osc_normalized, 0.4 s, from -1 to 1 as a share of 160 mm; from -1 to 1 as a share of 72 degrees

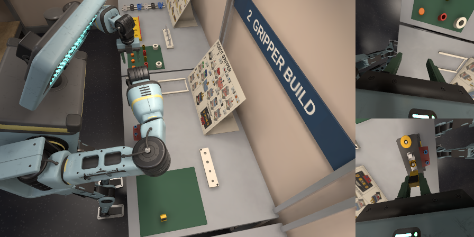R 364 20 201, 0 0 -100, -100 3 0, 21. L 328 399 169, 1 -1 -100, 100 0 1, 64. Base. Camera 384 -565 971, 13 56 -82, 98 -18 3

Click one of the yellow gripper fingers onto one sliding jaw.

[0.000, 0.037, -0.051, -0.002, 0.003, 0.021, 0.99, 0.000, 0.000, 0.000, 0.000, 0.000, 0.000, -0.17, 0.000, 0.000, 0.000]
